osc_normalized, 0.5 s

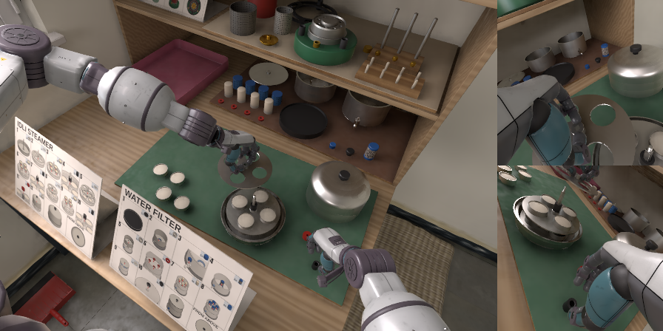R 620 -299 74, -1 1 -100, 69 72 0, 38, tips 21 29 153, 34 87 154, 9 87 155. L 715 40 165, -1 -23 -97, -99 10 -1, 8, tips 24 -38 133, 27 -75 135, 8 -56 79. Base. Camera 201 -303 926, 53 34 -77, 58 -82 3

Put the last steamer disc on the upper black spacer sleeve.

[0.000, 0.000, 0.000, 0.000, 0.000, 0.000, 0.35, 0.000, 0.000, 0.000, 0.000, 0.000, 0.000, 0.000, 0.000, 0.000, -0.387, -0.473, 0.001, 0.000, -0.005, 0.006, 1.00, 0.000, 0.000, 0.000, 0.000, 0.000, 0.000, 0.000, 0.000, 0.000, 0.000, 0.000, 0.000]
